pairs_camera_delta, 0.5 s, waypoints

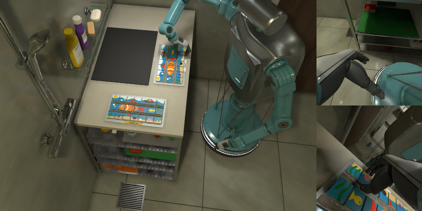R 151 -345 1875, 0 54 84, 99 10 -7, 40, tips 14 18 124, 21 73 126, 3 74 125. L 432 233 1926, 24 -11 96, 81 -52 -26, 96, tips 15 12 123, 21 -106 124, 4 -106 125. Base. Camera 2219, 0 -54 -84

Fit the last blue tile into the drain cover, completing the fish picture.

R: position x=+49 y=-40 z=-66 grip=+4 thumb thumb_x=+1 thumb_y=-1 thumb_z=+0 index index_x=+0 index_y=+3 index_z=+0 middle middle_x=+1 middle_y=+3 middle_z=+0 | L: position x=+0 y=+0 z=+0 | base forward=+0 left=+0 turn_left=+0.0
